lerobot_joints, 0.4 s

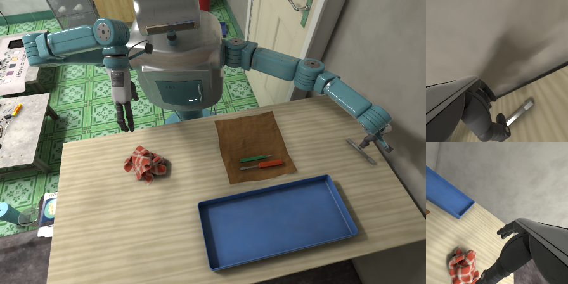R joints 150 29 -83 102 -85 98 -107, 512 -92 288, 0 0 -100, 100 0 0, 96, tips 15 -12 123, 21 106 124, 4 106 125. L joints 116 64 -84 42 45 -104 92, 497 725 73, -1 0 -100, 53 -85 0, 19, tips 17 -23 106, 17 -71 107, 6 -44 74. Torso joints 109. Base. Camera 1005 155 877, -54 -1 -84, 1 100 -2
{"right_j1.pos": 150.2, "right_j2.pos": 29.3, "right_j3.pos": -83.2, "right_j4.pos": 102.2, "right_j5.pos": -85.0, "right_j6.pos": 97.7, "right_j7.pos": -106.6, "right_grip.pos": 100, "right_thumb_x.pos": 15.0, "right_thumb_y.pos": -12.0, "right_thumb_z.pos": 123.1, "right_index_x.pos": 21.2, "right_index_y.pos": 105.6, "right_index_z.pos": 124.3, "right_middle_x.pos": 4.0, "right_middle_y.pos": 106.3, "right_middle_z.pos": 125.3, "left_j1.pos": 115.6, "left_j2.pos": 63.9, "left_j3.pos": -83.9, "left_j4.pos": 42.5, "left_j5.pos": 45.4, "left_j6.pos": -103.9, "left_j7.pos": 91.7, "left_grip.pos": 20, "left_thumb_x.pos": 16.6, "left_thumb_y.pos": -23.0, "left_thumb_z.pos": 106.4, "left_index_x.pos": 16.8, "left_index_y.pos": -70.6, "left_index_z.pos": 107.5, "left_middle_x.pos": 6.2, "left_middle_y.pos": -43.7, "left_middle_z.pos": 74.0, "t1.pos": 109.4, "forward.pos": 0.0, "left.pos": 0.0, "turn_left.pos": 0.0}

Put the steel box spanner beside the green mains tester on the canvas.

{"right_j1.pos": 150.2, "right_j2.pos": 29.3, "right_j3.pos": -83.2, "right_j4.pos": 102.2, "right_j5.pos": -85.0, "right_j6.pos": 97.7, "right_j7.pos": -106.6, "right_grip.pos": 100, "right_thumb_x.pos": 15.0, "right_thumb_y.pos": -12.0, "right_thumb_z.pos": 123.1, "right_index_x.pos": 21.2, "right_index_y.pos": 105.6, "right_index_z.pos": 124.3, "right_middle_x.pos": 4.0, "right_middle_y.pos": 106.3, "right_middle_z.pos": 125.3, "left_j1.pos": 108.3, "left_j2.pos": 66.6, "left_j3.pos": -82.5, "left_j4.pos": 47.5, "left_j5.pos": 48.4, "left_j6.pos": -101.1, "left_j7.pos": 97.2, "left_grip.pos": 20, "left_thumb_x.pos": 16.7, "left_thumb_y.pos": -22.4, "left_thumb_z.pos": 106.9, "left_index_x.pos": 16.6, "left_index_y.pos": -71.1, "left_index_z.pos": 107.4, "left_middle_x.pos": 6.2, "left_middle_y.pos": -43.6, "left_middle_z.pos": 73.7, "t1.pos": 109.4, "forward.pos": -0.1, "left.pos": 0.0, "turn_left.pos": 0.0}
